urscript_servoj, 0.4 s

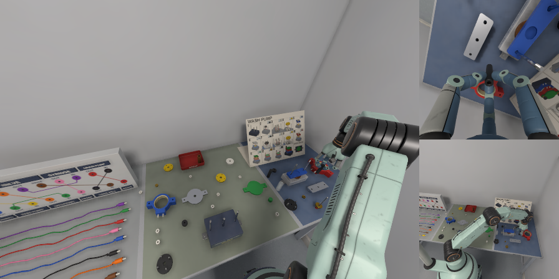R joints 59 47 66 7 64 -61, 317 -541 117, -1 1 -100, 100 -1 -1, 11, tips 0 -14 147, 12 7 146, -11 6 147. Torso joints 289. Base. Camera 52 183 700, 73 -24 -64, -32 -95 0
servoj([1.0279, 0.8263, 1.1502, 0.1147, 1.1142, -1.0654])
rq_move(236)
set_thumb([0.000, -0.014, 0.147])
set_index([0.012, 0.007, 0.146])
set_middle([-0.011, 0.006, 0.147])
set_torso([0.289])
set_base([0.000, 0.000, 0.0000])

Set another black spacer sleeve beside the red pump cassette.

servoj([1.0371, 0.9202, 1.1455, 0.1193, 1.0211, -1.0856])
rq_move(255)
set_thumb([0.000, -0.007, 0.143])
set_index([0.002, 0.002, 0.142])
set_middle([-0.001, 0.001, 0.142])
